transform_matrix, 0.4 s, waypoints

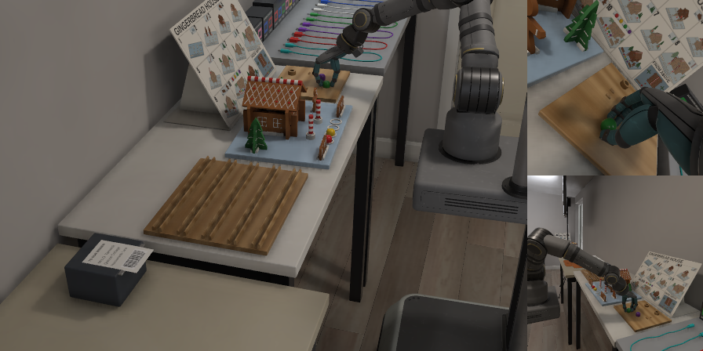R 472 -290 865, 0 0 -100, 100 0 0, 17, tips 13 24 105, 18 54 105, 3 53 106. Base. Camera 104 1679 1734, 24 -83 -51, -96 -26 -2
matrix: -0.003 1.000 -0.002 0.472 1.000 0.003 0.001 -0.290 0.001 -0.002 -1.000 0.865; gripper: 0.017; thumb: 0.013 0.024 0.105; index: 0.018 0.054 0.105; middle: 0.003 0.053 0.106
base: 0.000 0.000 0.000

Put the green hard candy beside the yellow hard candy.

matrix: -0.011 1.000 0.006 0.469 1.000 0.011 0.005 -0.284 0.005 0.006 -1.000 0.879; gripper: 0.002; thumb: 0.013 0.031 0.103; index: 0.018 0.052 0.105; middle: 0.003 0.050 0.104
